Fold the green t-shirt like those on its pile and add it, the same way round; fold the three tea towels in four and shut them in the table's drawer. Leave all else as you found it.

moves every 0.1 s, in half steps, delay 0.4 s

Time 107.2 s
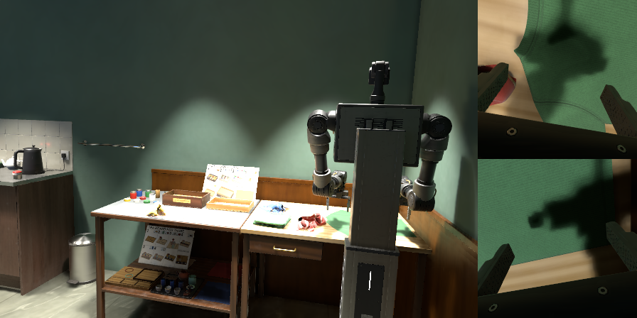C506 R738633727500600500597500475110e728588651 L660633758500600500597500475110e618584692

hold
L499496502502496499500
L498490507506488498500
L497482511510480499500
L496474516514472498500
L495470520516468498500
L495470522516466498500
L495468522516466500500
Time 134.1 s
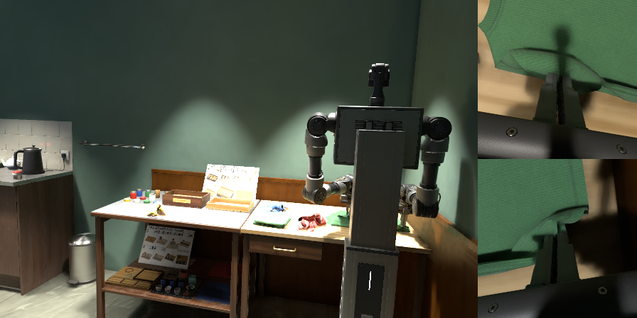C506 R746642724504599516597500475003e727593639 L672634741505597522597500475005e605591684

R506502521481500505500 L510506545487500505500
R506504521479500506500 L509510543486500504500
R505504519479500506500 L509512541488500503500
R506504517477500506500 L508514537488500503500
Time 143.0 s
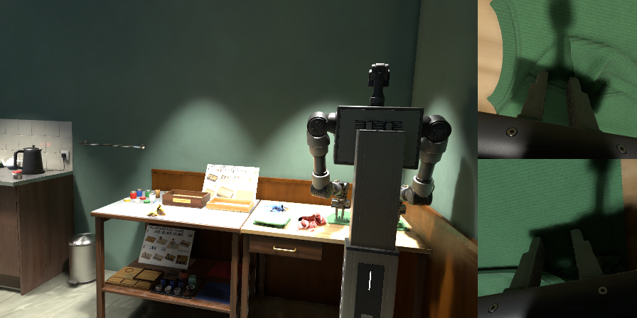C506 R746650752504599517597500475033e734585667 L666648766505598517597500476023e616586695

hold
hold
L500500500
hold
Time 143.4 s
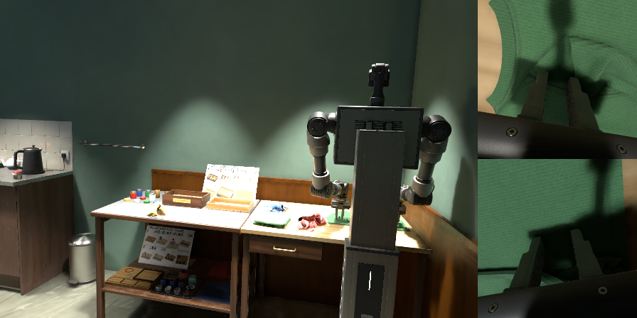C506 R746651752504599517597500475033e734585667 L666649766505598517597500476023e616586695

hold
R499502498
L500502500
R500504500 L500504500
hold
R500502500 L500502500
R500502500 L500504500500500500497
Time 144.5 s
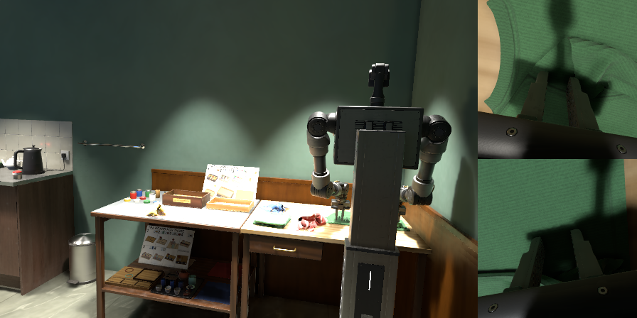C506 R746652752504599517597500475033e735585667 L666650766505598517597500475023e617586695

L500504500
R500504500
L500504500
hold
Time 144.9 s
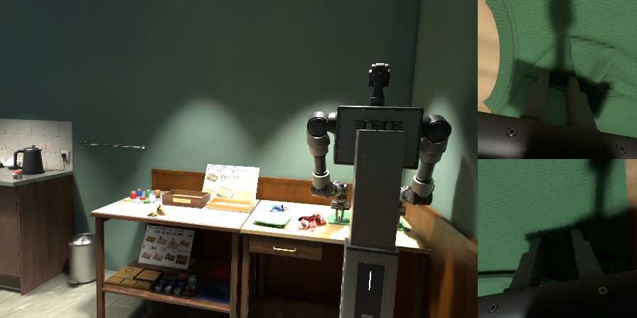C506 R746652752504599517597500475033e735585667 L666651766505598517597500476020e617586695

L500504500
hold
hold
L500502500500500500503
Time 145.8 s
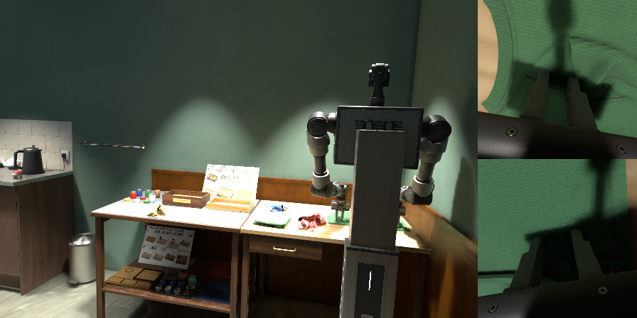C506 R746653752504599517597500475033e735585667 L666652766505598518597500475023e617586695

hold
hold
hold
R502502491 L500502494
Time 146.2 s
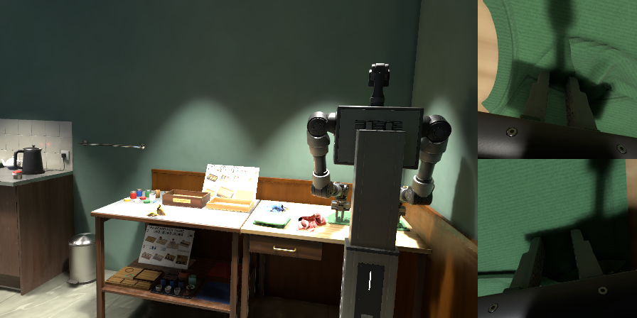C506 R746653752504599517597500475033e735585667 L666652766505598517597500475020e617585695

R503502481 L502502483500502500503
R505502470 L503502472
R504504466 L505500464
R503504462 L503502462501500502497
R500504461 L503502462
R498502461500500500500 L499502463500500500500
R496502462 L494502462
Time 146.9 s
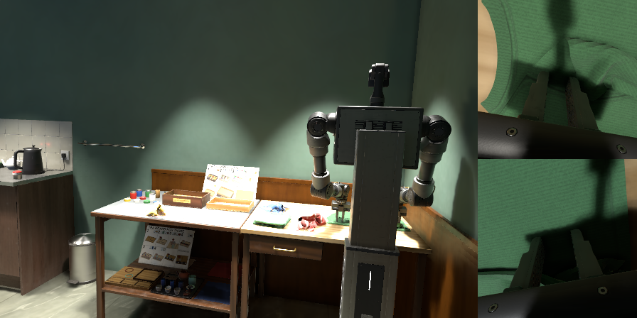C506 R746653749504598517597500475033e734586664 L666652763505598517597500475023e616587693

R494502460 L492502463
R492502461501500502500 L494502460
R492502463 L494502462
R492502463 L495502464500500500503
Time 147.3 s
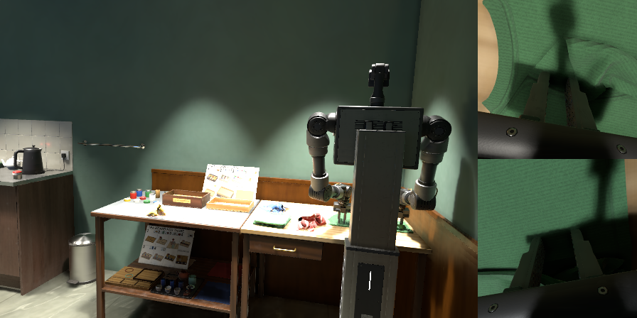C506 R746653742504598517597500475033e733589656 L666652755504598517597500475020e613589688

R494502469 L494502470
R496502478 L496502478
R497504488
R499502496 L499502496498500501497
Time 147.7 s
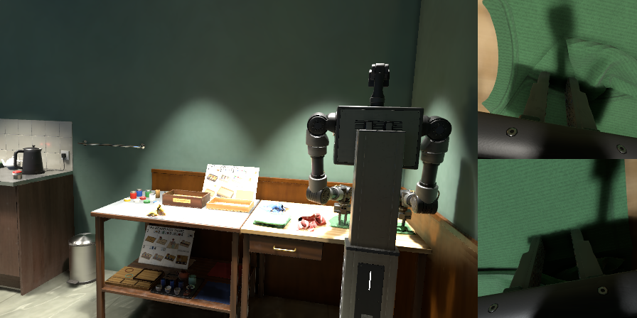C506 R745653734504598518597501475033e731591648 L665652747504598517597500475020e609591682

hold
L500502500500500500500
hold
hold
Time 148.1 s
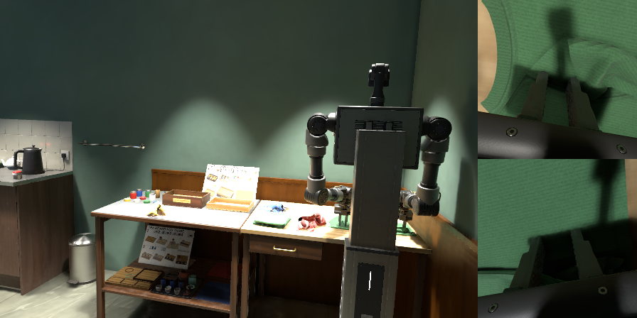C506 R744653730504598518597501475033e730592644 L664652743504598518597500475023e606591680

hold
R497502490 L497502490
R494502479499500502500 L494500479499500498503
R491502465 L491500465
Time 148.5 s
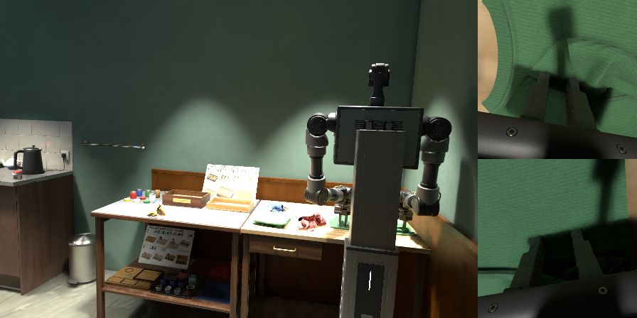C506 R744653729504598518597501475033e730592644 L664652743504598517597500475020e606591680

R489502457 L489502459497500497500
R488502454 L488502455
R488502454499498502500 L490500455497500497497
R488502454 L490500455499502496500
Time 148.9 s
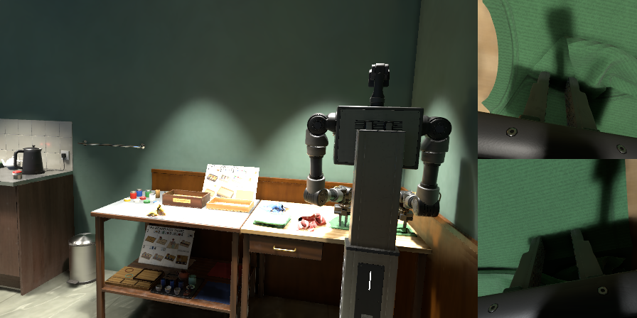C506 R744653727503598517597502475033e729593642 L664652740505598517597500475020e605592678

R488502454499500502500 L488502455499502496490
R488502454 L486502456497500497500
R488502454499500502500 L488500455497500497510
R488502454 L490500455
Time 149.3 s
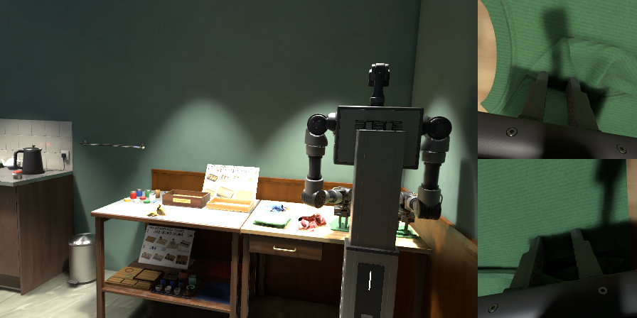C506 R741652718502599517597502476033e727593634 L661652731507599515597497475020e601593671

R488502454499500502500 L491500457499500496500
R488502455 L489502457497500497500
R486502454499500502500 L488500455497500497500
R488502454 L488500455497500497500
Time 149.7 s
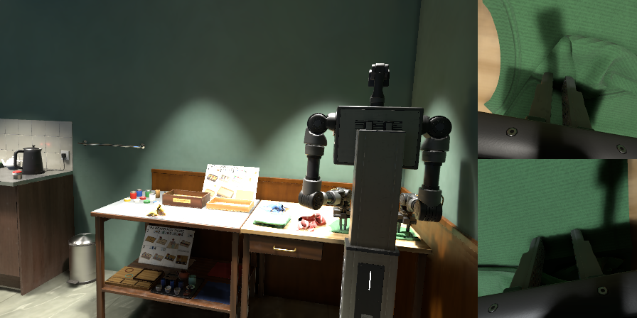C506 R739652708501599516597503476033e723593625 L659652722510599514596494474012e596593664

R488502454499500502500 L488502455
R488502454 L488500455499502496500
R486502454499500502500 L488500455499502496500
R488502455 L488502455497500497500
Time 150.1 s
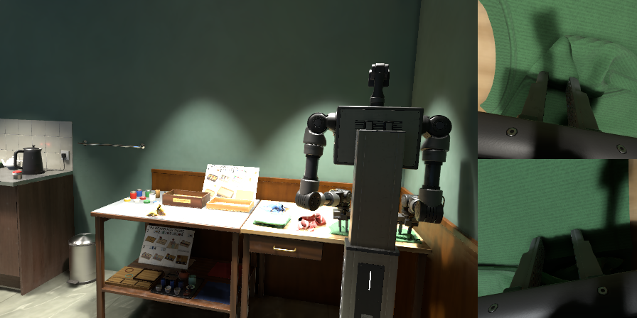C506 R736652699500599516597504476033e719593617 L657652713512598513596492474022e591593658

R488502454499500502500 L491500457497500497500
R488502454 L490500455497500497500
R488502455 L489502457
R490502463 L491502465499500498500
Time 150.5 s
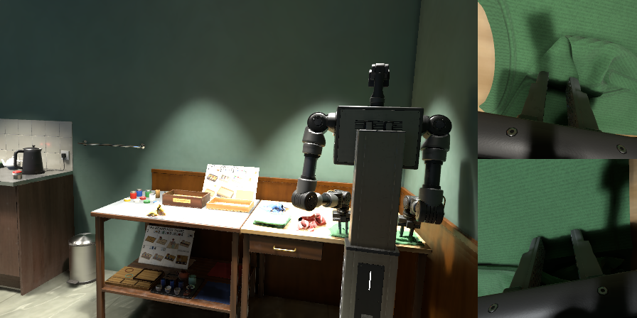C506 R734652690498599515597505476033e715591609 L654652704514598512596489473022e585592651

R493502475499500502500 L494500477
R496502486 L499500488498500499500
hold
hold
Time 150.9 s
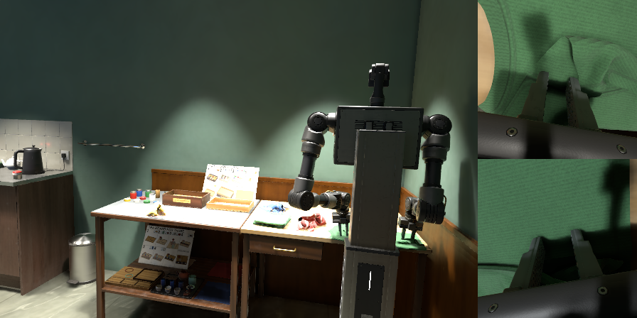C506 R732652681498599515597506476033e711588601 L652652695516598510596487474022e580590647

hold
L500502500
L500502500500500500497
L500502500500500500490
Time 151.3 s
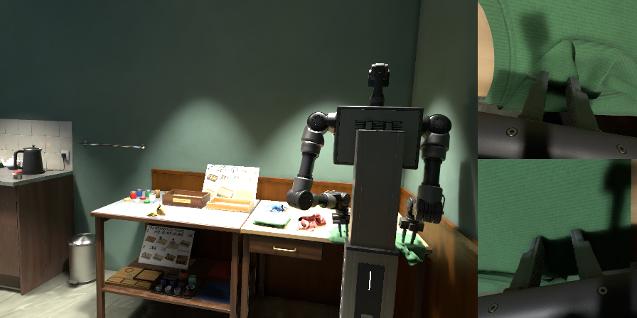C506 R731652679497599514597506476033e708587599 L651651693517598510596486474023e578590645

L500500500500500500490
L502500499500500500508
hold
hold
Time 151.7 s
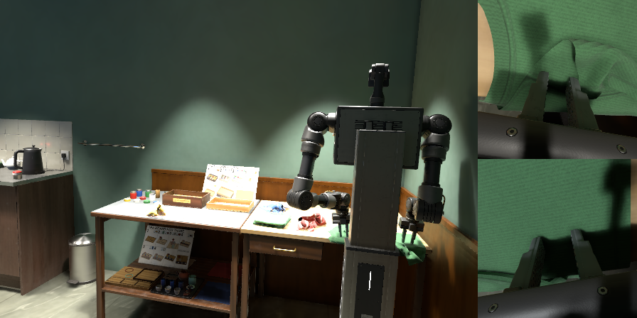C506 R731652679497599514597506476033e708587599 L651652693517598510596486474021e578590645

hold
hold
hold
hold
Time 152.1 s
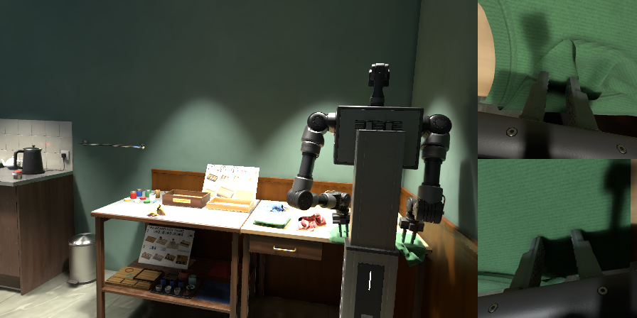C506 R731652679497599514597506476033e708587599 L651652693516598510596487474022e578590645

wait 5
R501488504502500499506 L501486504503500497509
R502474508504500499511 L502470506505500497518
R500464508 L500460508507502496500
R500466508504502499500 L500462508505502497500
R500478506 L502476506
hold
Re503498497
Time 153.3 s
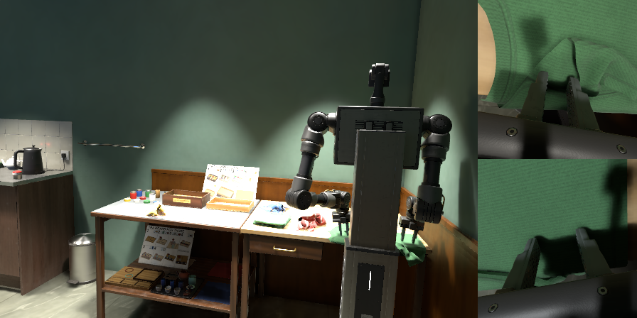C506 R731651679497599515597506477044e706587599 L652650693518598511595486474023e576590647

R502500501500500500506 L499500498502500499509
R501490502e505498495 L499490502
R500476506502500499500e507500494 L500474506503500497500
R499476504e509500494 L502472506503500497500
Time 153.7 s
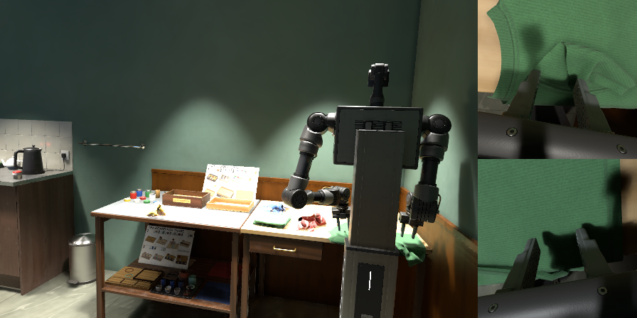C506 R731645680498598517597506476044e703586600 L652643695519597514595485472040e573589651

Re509502496
R502498499
hold
L502500499
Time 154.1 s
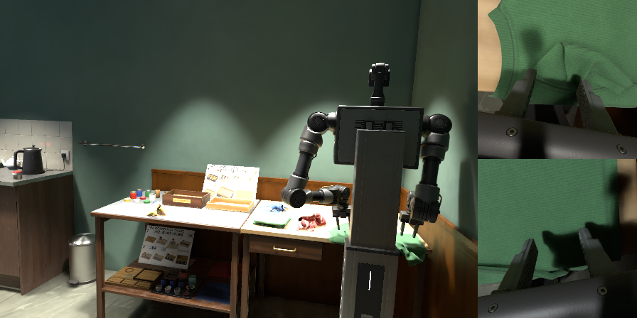C506 R731643681498598518597507476050e704586599 L652641695520597515595484472049e571589654

hold
hold
hold
hold
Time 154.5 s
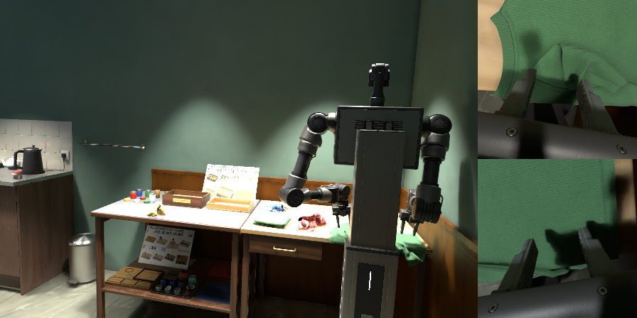C506 R732641681498598518597506476050e705586598 L652639695521597516595484472049e569589656

hold
hold
B495500500
B483500501
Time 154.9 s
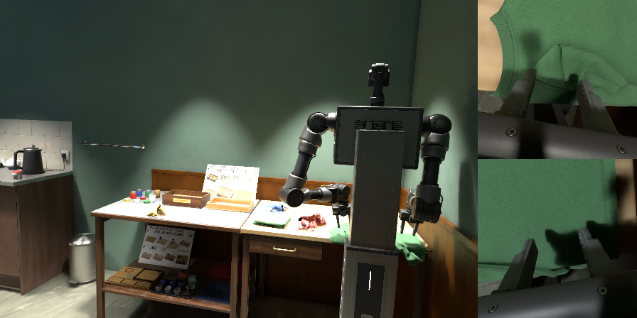C506 R732641681498598518597506476050e705586598 L652639696521597516595484472049e570589656

B468500501
L497496490502500499500 B455500500
B447500500
B445500500
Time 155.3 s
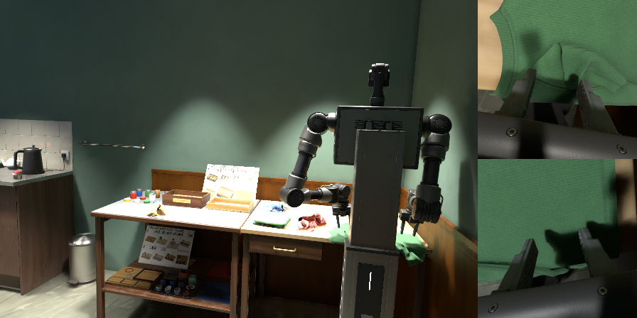C506 R731642680498598518597506476050e705586598 L652639695521597516595484472049e570589656

B451500500
B460500500
B476500500
hold
